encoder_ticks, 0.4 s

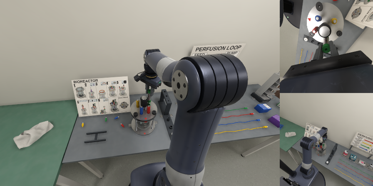R joints -4 22 80 0 78 53, 490 31 311, -1 0 -100, 76 65 -1, 23. Torso joints 533. Base. Head -7 44. Camera 23 144 763, 72 -8 -69, -11 -99 0
2001,2301,2960,2047,2935,2654,23,533,0,0,2048,1973,2544

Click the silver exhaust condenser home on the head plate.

2003,2305,2968,2050,2922,2654,0,533,0,0,2048,1974,2544
